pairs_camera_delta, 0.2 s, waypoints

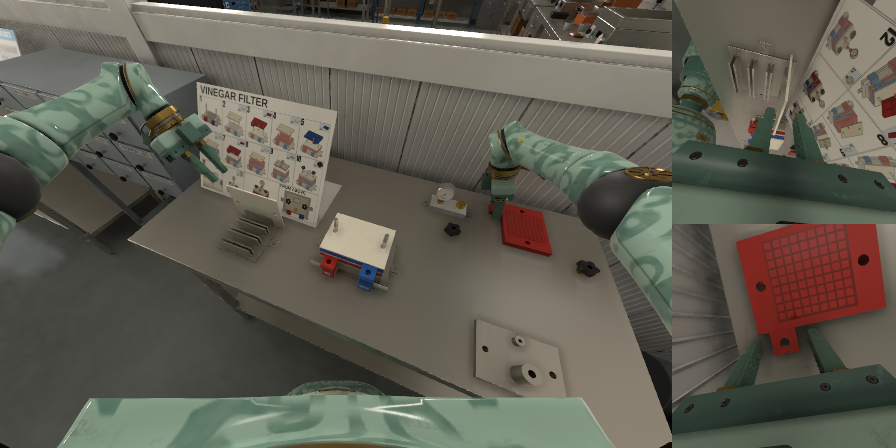R 473 -51 663, 32 67 67, -35 74 -58, 60. L -292 -126 549, 50 67 55, 38 -74 56, 26. Base. Head 0 52. Camera 511, 0 -61 -79

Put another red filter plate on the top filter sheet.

R: position x=+0 y=+1 z=+2 rotation rx=+0.1 ry=+0.0 rz=-0.1 | L: position x=+0 y=+0 z=+0 | base forward=+0 left=+0 turn_left=+0.0
